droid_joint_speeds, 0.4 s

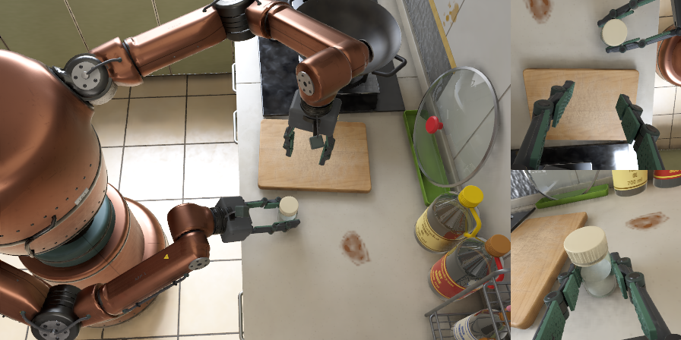R joints 62 -3 -41 81 -152 48 8, 599 381 36, 46 79 -41, 86 -51 1, 45. L joints 73 89 -41 82 -84 109 -51, 568 474 183, 0 -1 -100, -90 -43 0, 67. Torso joints 241. Camera 844 -4 1071, -33 36 -87, 74 67 0

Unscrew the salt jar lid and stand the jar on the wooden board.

[0.25, -0.17, 0.05, -0.19, 0.10, 0.06, -0.04, 0.74, -0.02, -0.03, 0.05, -0.02, -0.03, 0.04, -1.87, 0.52, 0.000]
